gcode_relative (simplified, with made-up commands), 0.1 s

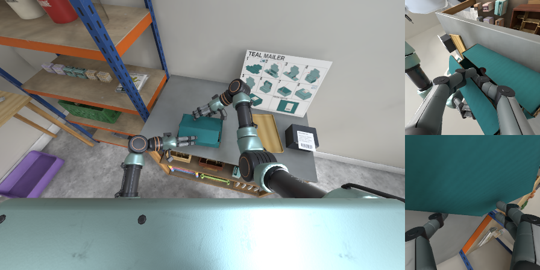R 570 6 101, -2 68 -73, -48 64 60, 87, tips 0 -54 145, 12 50 147, -12 50 146. L 426 46 105, 32 -86 -41, 40 51 -76, 0, tips 0 4 144, 12 -2 144, -12 -18 146. Base. Head 0 60. Camera 120 0 687, 50 0 -87, 0 -100 0

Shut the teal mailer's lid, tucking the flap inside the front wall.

T1 G91 G1 X0.0 Y0.0 Z0.0 A0.0 B0.0 C0.0 S71.4
T1 M100 (thumb) 0.0 1.1 0.0
T2 G91 G1 X3.7 Y-0.5 Z-0.3 A-0.6 B-3.5 C0.0 S0.0
T2 M100 (thumb) 0.0 -1.3 -1.1
T2 M100 (middle) 0.0 1.0 -0.6
